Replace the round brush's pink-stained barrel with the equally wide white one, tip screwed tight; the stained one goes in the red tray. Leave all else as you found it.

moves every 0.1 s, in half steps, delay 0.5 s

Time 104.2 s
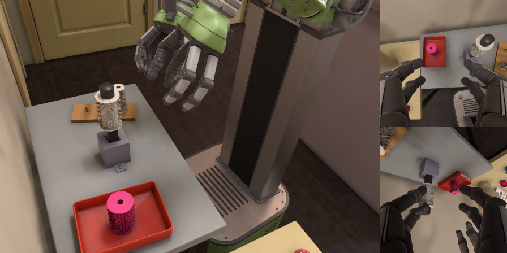C543 R489597399472574439591499458056t518464646i518536646m482536646r482464647e515575510 L495582364454584470462512592070t519543647i518457647m482457646r482543647e583560421

done
